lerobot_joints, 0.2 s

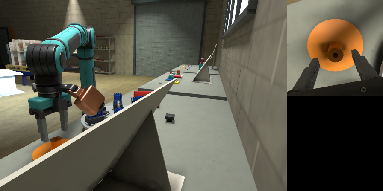R joints 71 3 100 0 76 -61, 268 -589 69, 0 0 -100, 17 99 0, 64. Camera 642 -1020 331, -20 94 -26, 98 22 2
{"j1.pos": 70.6, "j2.pos": 3.3, "j3.pos": 100.4, "j4.pos": -0.1, "j5.pos": 76.4, "j6.pos": -60.8, "grip.pos": 58}

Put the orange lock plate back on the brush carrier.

{"j1.pos": 70.5, "j2.pos": 3.4, "j3.pos": 101.3, "j4.pos": -0.1, "j5.pos": 75.4, "j6.pos": -60.7, "grip.pos": 58}
